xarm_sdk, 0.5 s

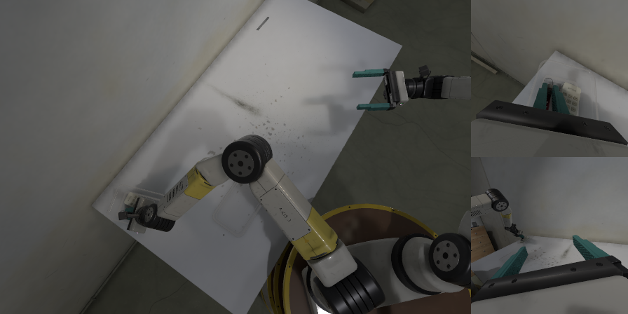R 647 -109 265, 19 98 -7, 98 -18 8, 110. L 428 767 37, 27 62 -74, 92 -40 0, 13. Camera 213 405 1071, 33 -7 -94, -19 -98 0
right.set_servo_cartesian([647.1, -108.5, 264.9, 132.5, -84.0, 126.7])
right.set_gripper_position(850)
left.set_servo_cartesian([428.0, 767.1, 37.0, -180.0, -42.3, 66.4])
left.set_gripper_position(101)

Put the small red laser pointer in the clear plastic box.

right.set_servo_cartesian([647.1, -108.5, 264.9, 131.9, -84.0, 127.3])
left.set_servo_cartesian([427.3, 764.9, 24.7, -180.0, -42.3, 66.4])
left.set_gripper_position(217)
